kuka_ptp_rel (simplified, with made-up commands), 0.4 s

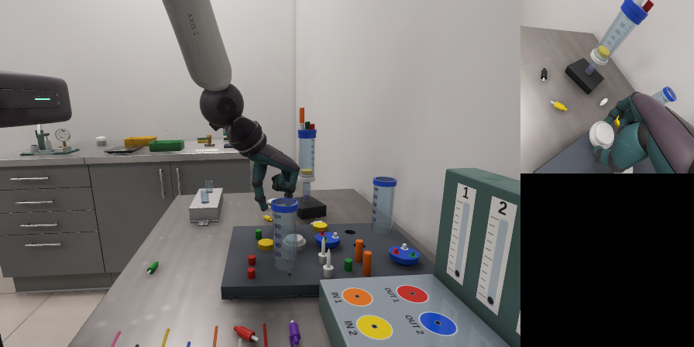R joints -17 61 11 103 -8 -19 -12, 506 268 80, 1 1 -100, 77 64 1, 23, tips 15 20 124, 15 74 125, 6 44 66, -10 40 59, -21 40 53. Torso joints 882. Base. Camera 594 -337 290, -19 95 -23, 98 19 -3

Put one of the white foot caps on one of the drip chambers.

PTP_REL {A1 -13.64, A2 -6.48, A3 -3.40, A4 8.94, A5 12.50, A6 -4.13, A7 0.34}
GRIP(8.2)
SET_middle({middle_x 0.0, middle_y 0.1, middle_z -2.4})
SET_ring({ring_x 0.1, ring_y 0.4, ring_z -1.0})
SET_little({little_x -0.5, little_y 1.4, little_z -2.0})
